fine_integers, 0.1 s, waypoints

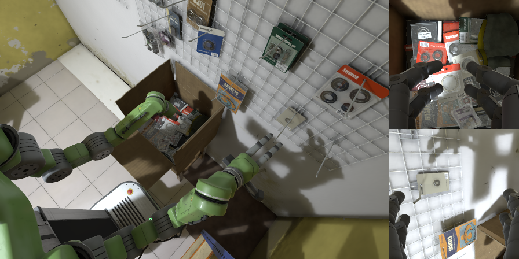R 645 -297 1277, 84 -4 -54, -54 0 -84, 126, tips 19 -74 147, 18 74 147, -18 74 146, -18 -74 147. L 647 160 883, 37 4 -93, 10 -99 0, 31, tips 18 23 146, 18 -23 147, -18 -23 147, -18 23 147. Camera 369 -281 1913, 27 26 -93, 75 -66 3
64515,-29665,127728,-16138,16425,-9142,12610,1885,-7384,14663,1842,7382,14686,-1842,7422,14641,-1842,-7415,14671,64671,16026,88278,-30590,-1564,-5951,3072,1810,2340,14615,1842,-2332,14657,-1842,-2328,14655,-1842,2297,14652

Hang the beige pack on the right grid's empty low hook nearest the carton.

64519,-29654,127741,-16105,16410,-9182,12589,1879,-7471,14695,1842,7395,14702,-1842,7413,14647,-1842,-7468,14677,64499,16052,87841,-30614,-1563,-5975,3342,1809,2633,14614,1842,-2627,14659,-1842,-2615,14651,-1842,2597,14652
